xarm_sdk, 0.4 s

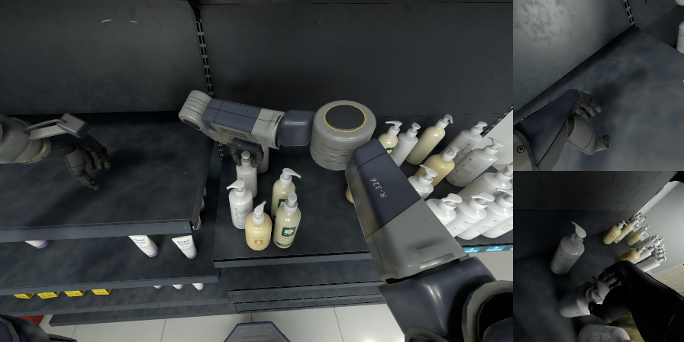R 568 7 169, 0 1 -100, 34 -94 0, 27, tips 15 24 124, 21 67 125, 4 66 125, -12 62 122, -28 63 109. L 428 340 274, 0 -1 -100, -98 -17 0, 48, tips 15 -15 124, 21 -78 125, 4 -78 125, -13 -78 121, -27 -81 109. Base. Camera 115 -2 595, 69 -4 -72, -5 -100 0
right.set_servo_cartesian([568.0, 7.2, 168.7, -179.7, -0.2, 19.8])
right.set_gripper_position(240)
right.move_thumb(14.7, 24.4, 124.1)
right.move_index(21.1, 67.2, 125.5)
right.move_middle(3.6, 66.0, 124.9)
right.move_ring(-12.1, 61.5, 122.0)
right.move_little(-28.0, 63.5, 108.8)
left.set_servo_cartesian([428.4, 339.7, 274.3, 179.9, -0.3, -80.0])
left.set_gripper_position(422)
left.move_thumb(14.9, -15.5, 124.4)
left.move_index(21.0, -78.5, 125.4)
left.move_middle(3.7, -77.9, 125.1)
left.move_ring(-12.6, -78.4, 121.3)
left.move_little(-27.2, -80.8, 109.0)
base.move(0.0, 0.0, 0.0)

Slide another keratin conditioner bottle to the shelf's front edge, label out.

right.set_servo_cartesian([568.6, 5.4, 171.5, -179.8, -0.1, 20.0])
right.set_gripper_position(89)
right.move_thumb(21.0, 68.5, 103.7)
right.move_index(19.7, 39.4, 114.5)
right.move_middle(4.1, 52.1, 119.2)
right.move_ring(-12.0, 59.3, 122.0)
right.move_little(-28.0, 61.3, 108.8)
left.set_servo_cartesian([428.3, 340.3, 274.2, 179.9, -0.2, -80.0])
left.move_thumb(14.8, -15.6, 124.4)
left.move_index(20.8, -78.8, 125.4)
left.move_middle(3.7, -77.6, 124.9)
left.move_ring(-12.6, -78.0, 121.4)
left.move_little(-27.4, -80.4, 109.0)
base.move(0.0, -0.1, 0.0)
